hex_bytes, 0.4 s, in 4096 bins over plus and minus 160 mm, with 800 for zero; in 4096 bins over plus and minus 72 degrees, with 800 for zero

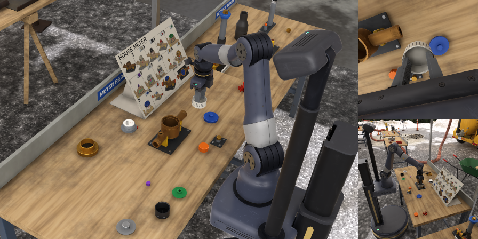R 155 1175 1541, 0 100 2, 49 -2 87, 32. Base. Camera 1314, 4 64 76, 100 -6 0

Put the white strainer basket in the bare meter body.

9873AB75D805800801B03800800800
